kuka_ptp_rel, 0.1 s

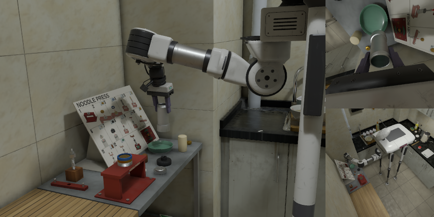R joints -17 106 103 95 70 64 -155, 702 -315 179, -2 -22 -98, 99 -14 1, 50. Torso joints 660. Base. Camera 126 920 501, 41 -88 -23, -91 -42 -4

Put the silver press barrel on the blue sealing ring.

PTP_REL {A1 -4.38, A2 1.39, A3 -0.77, A4 3.29, A5 -0.58, A6 -0.39, A7 -1.10}
GRIP(41.7)
